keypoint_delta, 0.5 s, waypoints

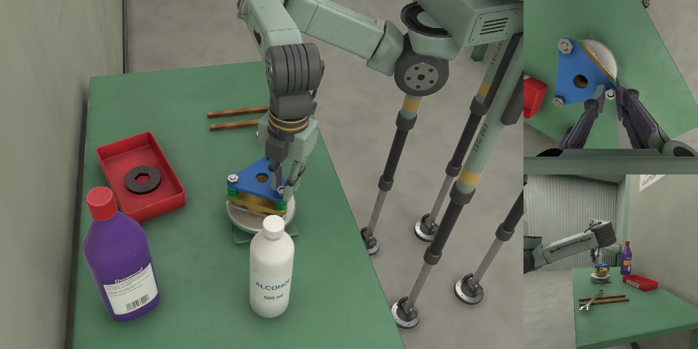R 53 673 606, 0 100 0, 87 0 -50, 17. Base. Camera 816, 1 73 68, 100 -2 0

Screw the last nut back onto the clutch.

R502501495535500513466500486
